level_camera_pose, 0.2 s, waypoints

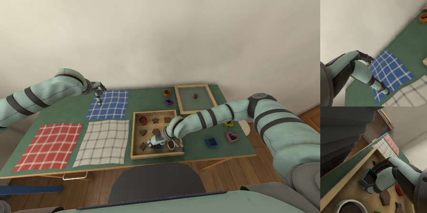R -13 590 176, 0 100 0, -100 0 -10, 42, tips 13 11 105, 18 65 105, 4 65 106. L -291 425 373, 0 100 0, 9 0 -100, 81, tips 13 10 103, 18 -89 104, 3 -90 105. Base. Head -5 50. Camera 1423, 1 81 59, 100 -1 0
R497647294500600500400500490042t500500500i500500500m500500500 L427606343500600500509500400081t500500500i500500500m500500500 B500500500 E500500

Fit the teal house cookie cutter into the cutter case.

R497648294500600500400500490048t500497500i500504500m500504500
